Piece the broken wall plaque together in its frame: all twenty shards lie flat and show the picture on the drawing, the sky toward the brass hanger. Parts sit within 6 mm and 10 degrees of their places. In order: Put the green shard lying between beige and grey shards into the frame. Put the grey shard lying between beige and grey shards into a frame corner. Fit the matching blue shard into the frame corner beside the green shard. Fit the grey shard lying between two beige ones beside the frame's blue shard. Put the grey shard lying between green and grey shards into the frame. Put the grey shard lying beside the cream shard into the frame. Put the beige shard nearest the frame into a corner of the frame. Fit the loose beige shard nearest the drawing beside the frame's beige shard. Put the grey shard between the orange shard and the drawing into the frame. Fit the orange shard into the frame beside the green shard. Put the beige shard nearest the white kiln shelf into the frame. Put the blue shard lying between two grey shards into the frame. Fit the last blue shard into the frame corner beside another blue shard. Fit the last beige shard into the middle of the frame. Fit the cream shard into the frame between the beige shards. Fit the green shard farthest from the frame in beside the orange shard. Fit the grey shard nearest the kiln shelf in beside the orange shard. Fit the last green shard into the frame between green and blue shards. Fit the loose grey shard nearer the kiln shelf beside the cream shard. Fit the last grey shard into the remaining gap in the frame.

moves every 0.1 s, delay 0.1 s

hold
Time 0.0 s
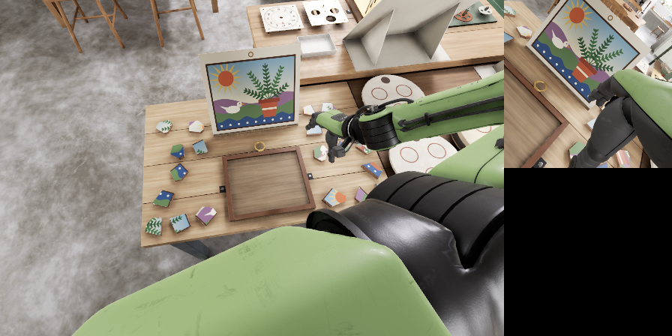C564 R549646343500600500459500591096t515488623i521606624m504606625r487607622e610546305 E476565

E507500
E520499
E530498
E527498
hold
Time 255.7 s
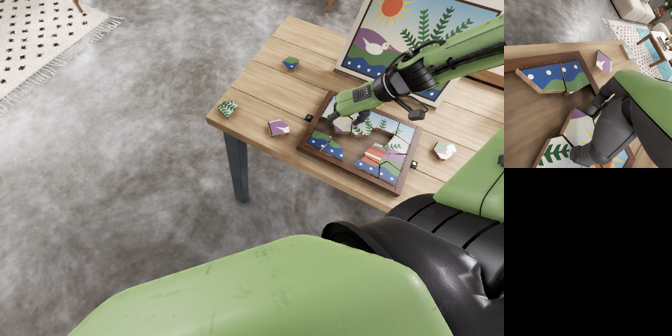C563 R565638356511598518401510504035t515513624i515580625m506545563r489543556e600528312 E483564

Rm500498507r501498507
R500500500500501500500m500500506r500499506
R504498500500505504500m500500505r500500504
R510496499499509509500r500500503
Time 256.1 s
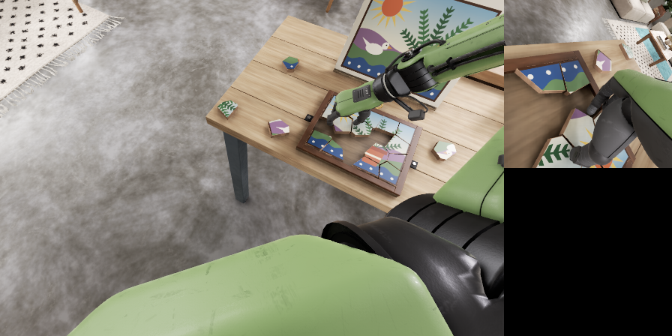C563 R565638356510598517401510505035t515512624i515580625m506543571r490541564e600528312 E483564

R518495497494511512500
R525496495490511512500
R530497493487510511500
R532498490487509510500
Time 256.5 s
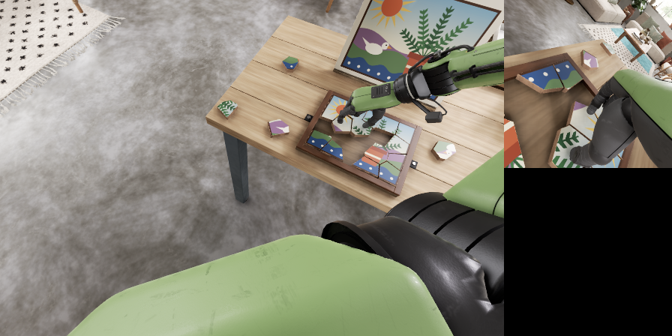C563 R572637354496600507402495520035t515512624i515581625m506543574r490541566e608534305 E483564

R531499489488508507500
R527499490491506505500
R520499493494504503500
R512500496496503501500
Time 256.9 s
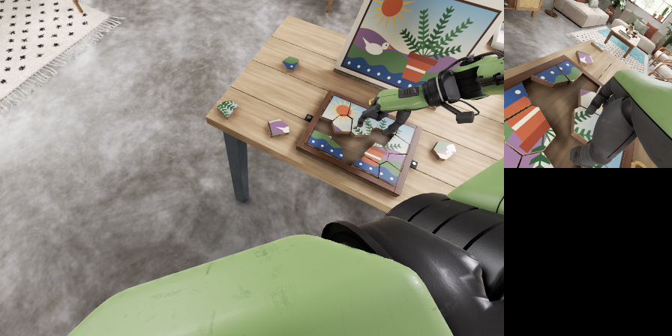C563 R584636349485599493406488531035t515512624i515581625m506543574r490541566e612539300 E483564

R505503498499502499500
R501506499501501498500
R500506499504502499500
R501505500505503502500
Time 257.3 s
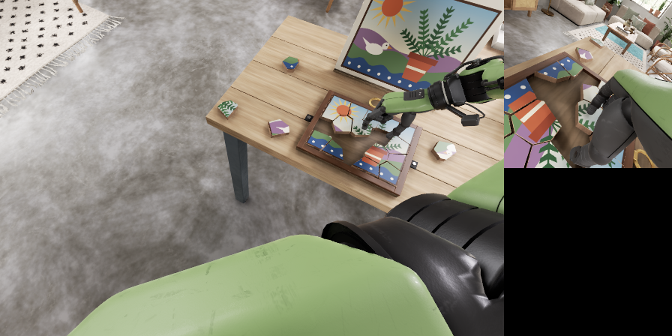C563 R587638348486599493407489534035t515512624i515581625m506543574r490541566e613540299 E483564

R502503499504503502500
R502502498501501501500
R502499498499500501500
R502500498498500501500
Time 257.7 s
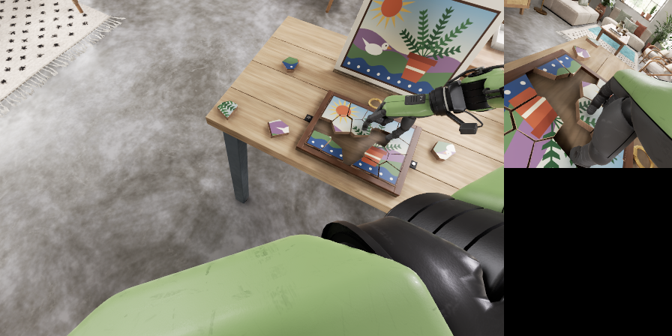C563 R587639348483599497408486536034t515513624i515581625m506543574r490541566e615543296 E483564

hold
R501500499t500499500
hold
Rt501497500
hold
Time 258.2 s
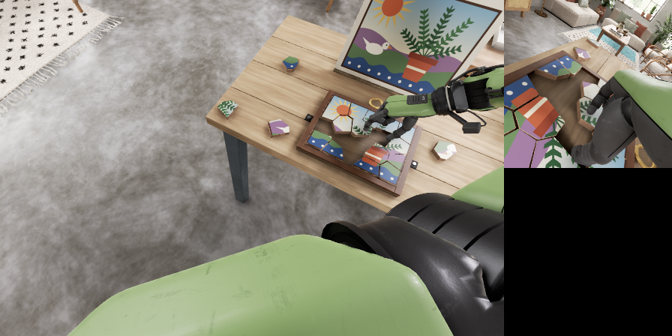C563 R588638348483598496408485536032t514515624i515581625m506543574r490541566e615543296 E483564

hold
R501497502t501496500
R501493503499500501500
R501492501498500502500t501495500
R499493497498499503500t500498500
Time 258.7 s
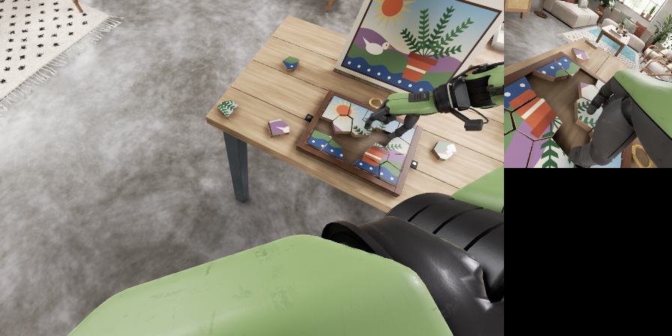C563 R588636348481598494408485537036t515511624i515581625m506543574r490541566e614542296 E483564

R495495494498498503500t500501500
R491498492497498503500
R488499490497498503500
R489500491497498503500
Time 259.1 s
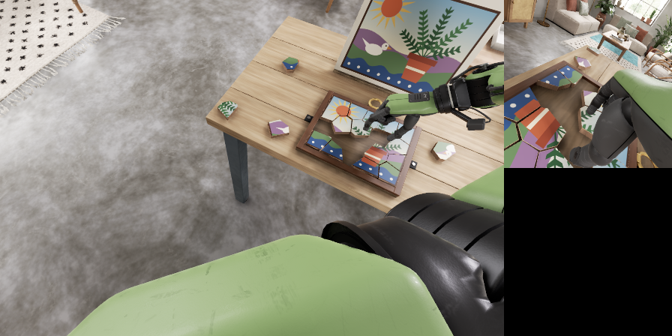C563 R585636346478597491408482535035t515512624i515581625m506543574r490541566e614542296 E483564

R493502495499499502500
R497505498501500500500
R499507499502501498500
R500506499502501498500
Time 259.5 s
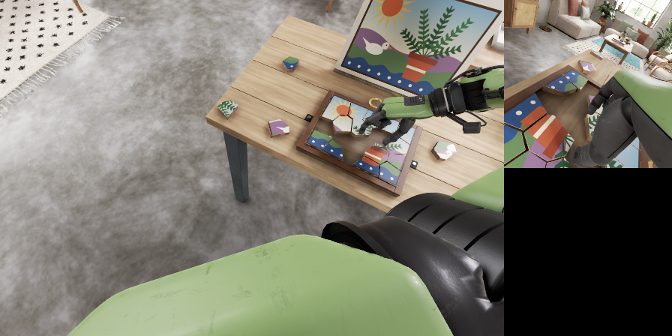C563 R583637344476597490408481534035t515512624i515581625m506543574r490541566e615542296 E483564

R499504499
R498501498500500500500
R497500497
hold
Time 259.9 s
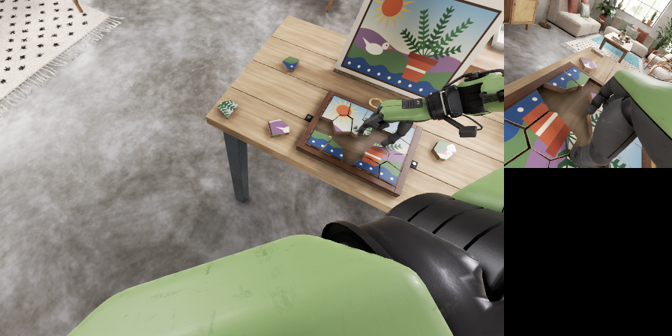C563 R583638343477597491408482534034t515512624i515581625m506543574r490541566e615543295 E483564

R498500499
hold
hold
Rt500501500
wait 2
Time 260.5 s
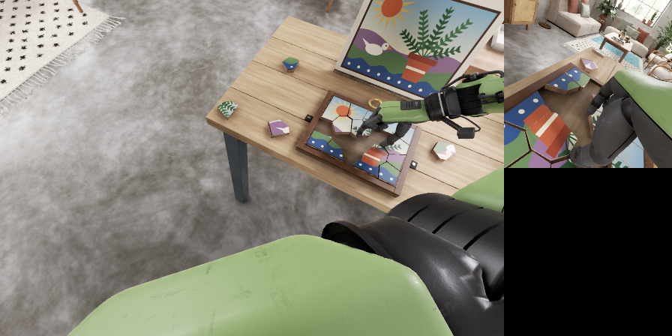C563 R582639343477597491408482534035t515512624i515581625m506543574r490541566e615543295 E483564

R500495500499499502500
R500491502499498503500
R497490510503499502500
R492490518509501501500t500499500i500501500
R486490527517505501500
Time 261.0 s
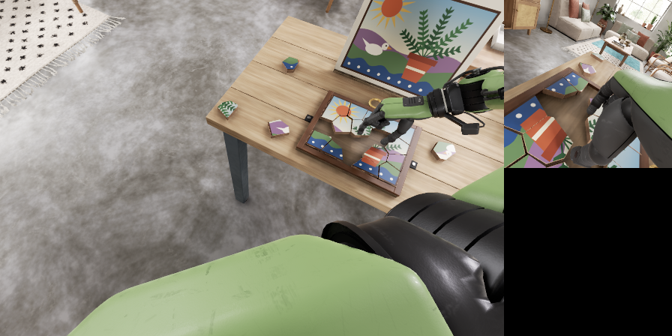C563 R582636344475596491408479533034t515513624i515581625m506543574r490541566e615543295 E483564

R481489533523508501500
R477492535527513501500
R474494533528516501500
R473496529526519501500
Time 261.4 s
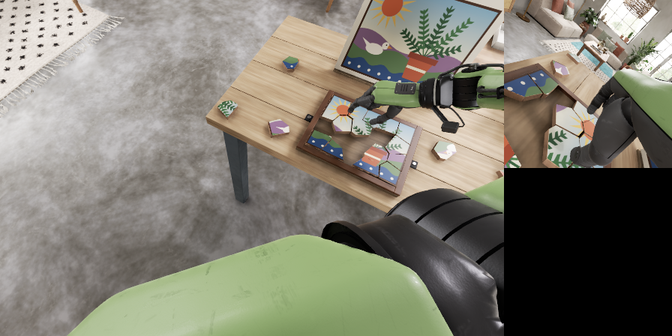C563 R574631358475594522412468535035t515512624i515581625m506543574r490541566e618547288 E483564

R473496525522521501500
R475497520517523502500
R477497517514523501500
R479497513510523501500
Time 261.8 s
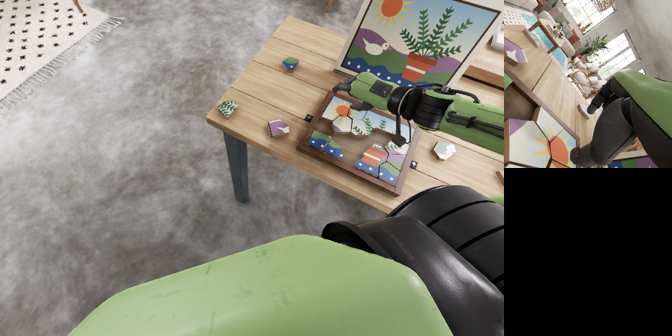C563 R564629370485582556424454547035t515512624i515581625m506543574r490541566e620568276 E483564

R480497511506523500500
R483498508502523500500
R484499506499522500500
R484502503495521500500
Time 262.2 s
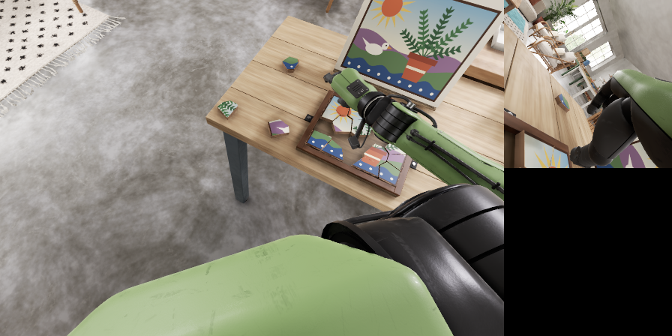C563 R557628375505576565443449564035t515512624i515581625m506543574r490541566e610593269 E483564

R484504501491520500500
R484506499487518499500
R483508497484515499500
R482509496481512499500
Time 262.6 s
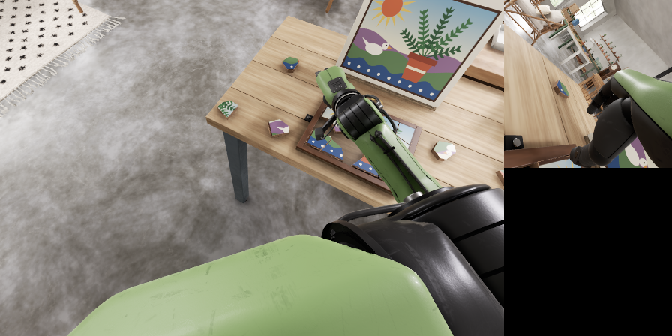C563 R551630375524584548466460586035t515512624i515581625m506543574r490541566e584617272 E483564

R482509496479510499500
R484508497480507499500
R487506497483504499500
R491504498486503499500
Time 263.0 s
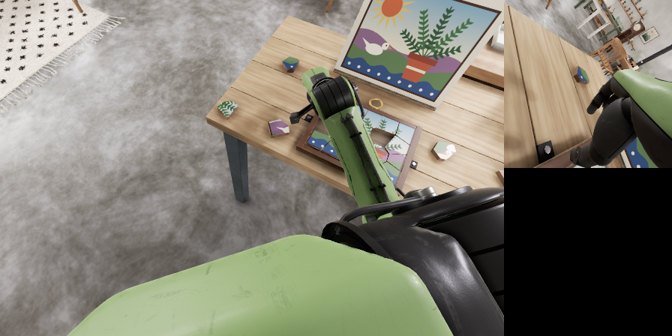C563 R544634373529593523477483596035t515512624i515581625m506543574r490541566e569622280 E483564

R494502498489502499500
R496501499
hold
R500500500500500500500
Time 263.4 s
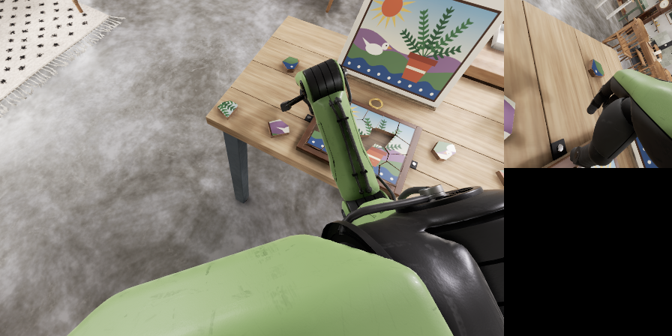C563 R542635372531595508479499598035t515512624i515581625m506543574r490541566e561623286 E483564

hold
B500500501
B500500509
B500500524
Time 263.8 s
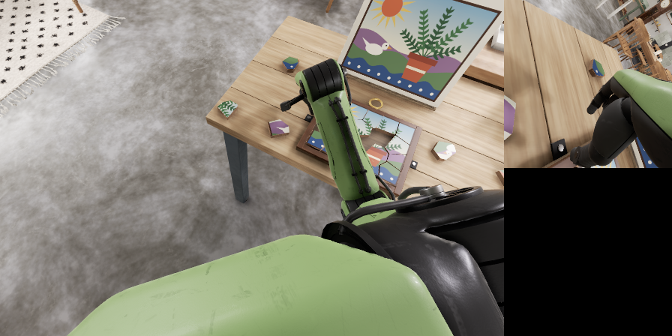C563 R541635372531595508479499598035t515512624i515581625m506543574r490541566e561623286 E483564

R499499500 B500500541
B500500555
R498500501 B500500565
B500500570
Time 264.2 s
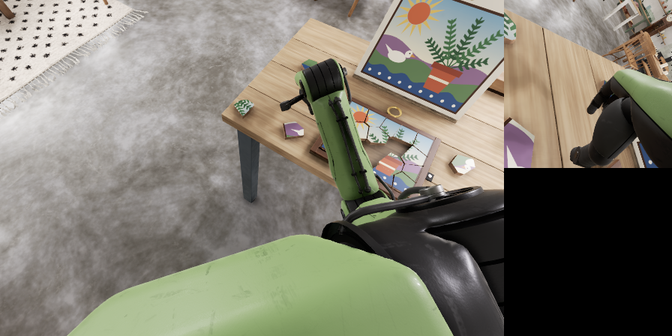C563 R541635372531595508479499598035t515512624i515581625m506543574r490541566e559623288 E483564

R499500500 B499500570
B499500566
B499500557
B499500543
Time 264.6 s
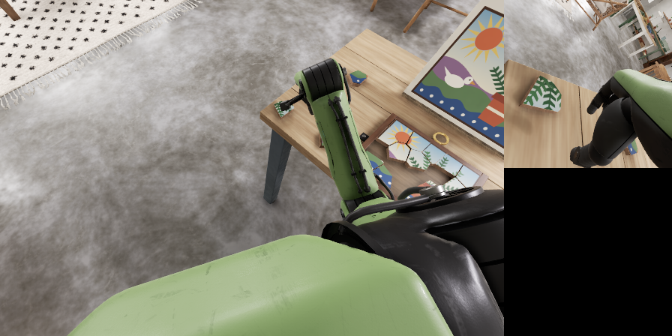C563 R541635372531595508479499598035t515512624i515581625m506543574r490541566e560623286 E483564

R500500500 B499500526
R501500499
R502500499
hold
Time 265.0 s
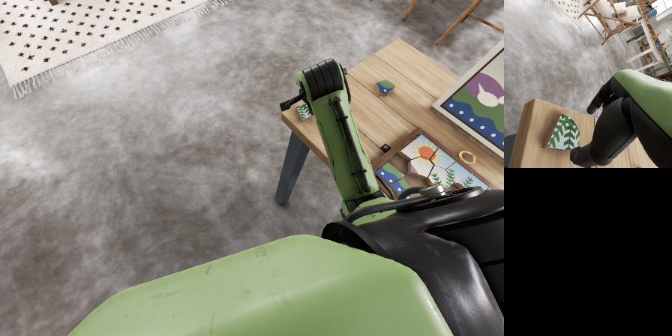C563 R541635372531595508479499598035t515512624i515581625m506543574r490541566e561622286 E483564

hold
R499500500
hold
hold
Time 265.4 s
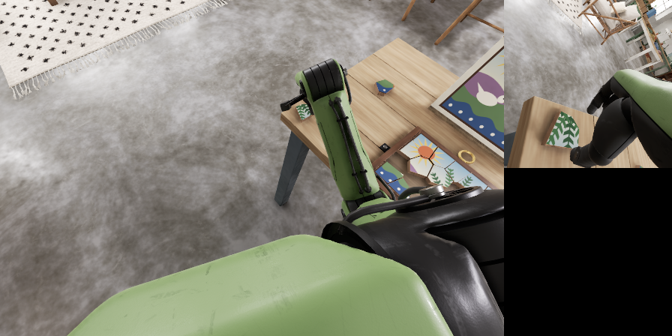C563 R541635372531595508479499598035t515512624i515581625m506543574r490541566e561623286 E483564

R501506500
R501512500
R502517499
R501517499500500501500t500505500i500496500
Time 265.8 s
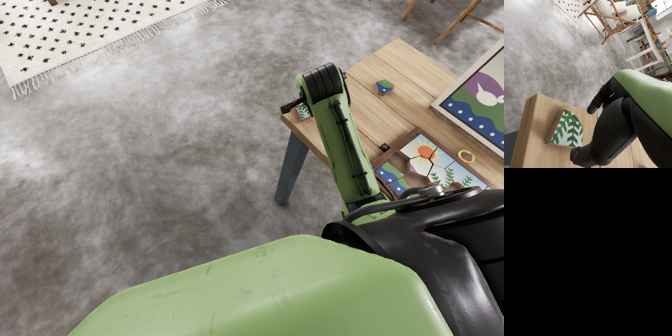C563 R542639372531595508479499598035t515512624i515581625m506543574r490541566e561623284 E483564

R501514500i500495500
R500509500t500505500i500495500
R500506500t500504500i500495500
Rt500504500i500495500
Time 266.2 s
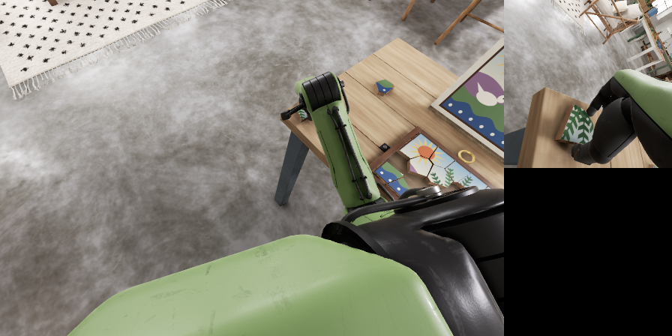C563 R542643372530595508479499598028t515517624i515577625m506543574r490541566e562624282 E483564

Ri500499500
Ri500497500
Rt501507499i501492499m500500498r500500498
Rt501510498i501488498m500500497r500500497
Rm500500497
Rt501512498i502488498m500500497r500500497
R499499500m500500497r500500497
R499494500m500500497
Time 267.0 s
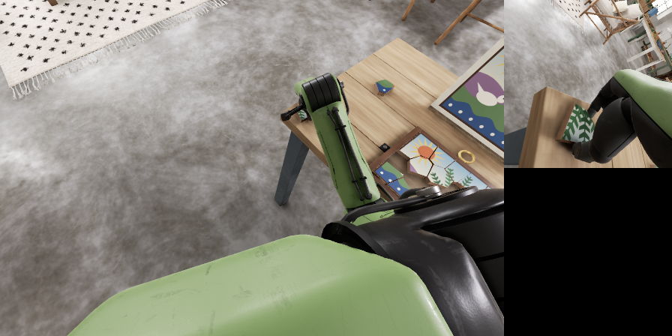C563 R542644372530595508479499598024t515519624i515574625m506543570r490541562e562624282 E483564

R500488500i501488498m500500497r500500497
R503487501505498499500
R506489502510496498500m500500497r500501497
R511490502515493497500
